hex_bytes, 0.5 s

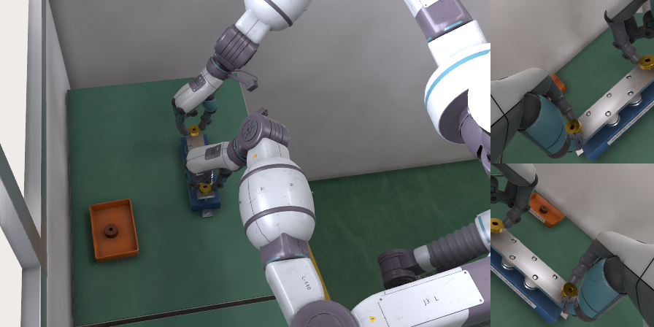R -66 1180 1006, -2 100 -2, -91 -3 -41, 13, tips 22 34 153, 24 78 155, 9 56 79. L -28 1180 825, -3 100 0, 100 3 -3, 12, tips 21 -35 153, 23 -79 155, 9 -55 79. Camera 1265, 5 80 60, 100 -6 0

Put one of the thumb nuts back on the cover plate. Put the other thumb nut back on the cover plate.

7FE7FF828800800800E307F475A8247EA8A1827800800800802800829800800800E4B7F48A18247E776F821800807803
